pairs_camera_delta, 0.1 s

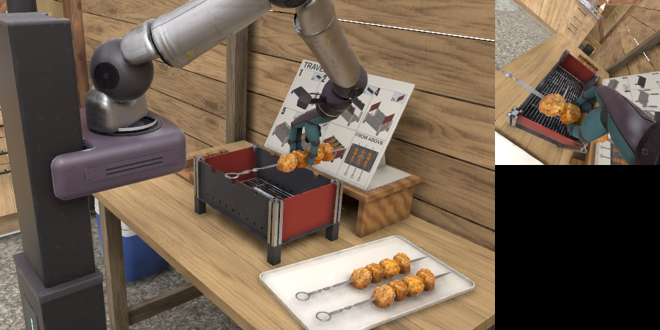R 136 -20 1263, -1 93 36, -57 -31 76, 21, tips 15 24 124, 23 65 125, 7 54 126, -10 43 56, -22 41 51. Base. Camera 686, 2 -93 -37

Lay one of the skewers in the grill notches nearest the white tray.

position x=-37 y=+13 z=+29 rotation rx=+0.0 ry=-1.9 rz=-0.7 grip=-15 thumb thumb_x=+1 thumb_y=+12 thumb_z=-3 index index_x=-1 index_y=-6 index_z=-1 middle middle_x=-1 middle_y=-5 middle_z=-2 ring ring_x=+0 ring_y=+0 ring_z=+0 little little_x=+1 little_y=-1 little_z=+1 | base forward=+0 left=+0 turn_left=+0.0
